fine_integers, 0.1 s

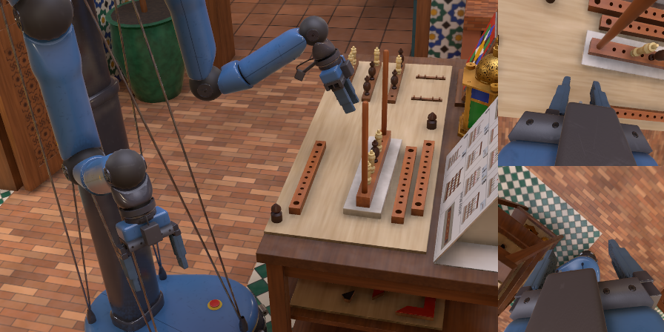R 417 -358 968, 27 -11 -96, -39 -92 0, 94. L 445 400 973, 41 11 -90, 27 -96 1, 38. Base. Camera 1208 -1061 1890, -51 66 -55, 82 56 -8
41671,-35780,96764,29889,-6135,4484,9400,44518,40017,97330,-29855,-4157,-6710,3787,0,0,0

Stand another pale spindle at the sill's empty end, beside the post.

41654,-35807,96756,29886,-6136,4484,9400,41688,44752,97348,-29666,-4248,-6895,3787,9,-2,-2
